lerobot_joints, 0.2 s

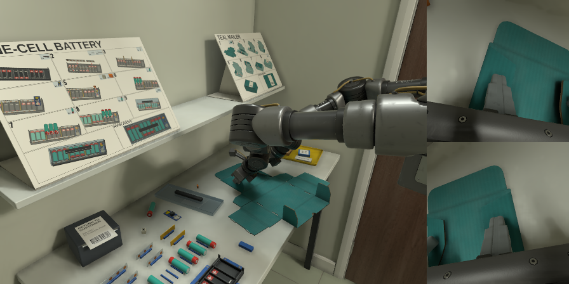R joints 79 1 -116 65 -37 -27 -26, 682 -1 30, 58 15 -80, 1 -98 -18, 0. L joints 79 19 -117 79 -33 -34 -29, 676 141 22, 61 -8 -79, 9 -98 17, 0. Torso joints 775. Base. Camera -9 839 613, 70 -59 -39, -64 -77 0
{"right_j1.pos": 79.2, "right_j2.pos": 0.7, "right_j3.pos": -116.4, "right_j4.pos": 64.8, "right_j5.pos": -37.1, "right_j6.pos": -27.3, "right_j7.pos": -26.2, "right_grip.pos": 0, "left_j1.pos": 79.2, "left_j2.pos": 18.6, "left_j3.pos": -116.8, "left_j4.pos": 79.3, "left_j5.pos": -33.0, "left_j6.pos": -34.2, "left_j7.pos": -28.6, "left_grip.pos": 0, "t1.pos": 774.6, "forward.pos": 0.0, "left.pos": 0.0, "turn_left.pos": 0.0}

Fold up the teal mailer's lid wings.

{"right_j1.pos": 77.9, "right_j2.pos": -0.5, "right_j3.pos": -116.9, "right_j4.pos": 61.8, "right_j5.pos": -35.7, "right_j6.pos": -26.3, "right_j7.pos": -27.5, "right_grip.pos": 0, "left_j1.pos": 78.3, "left_j2.pos": 17.8, "left_j3.pos": -117.1, "left_j4.pos": 77.2, "left_j5.pos": -32.4, "left_j6.pos": -32.4, "left_j7.pos": -29.4, "left_grip.pos": 0, "t1.pos": 773.9, "forward.pos": 0.0, "left.pos": 0.0, "turn_left.pos": 0.0}
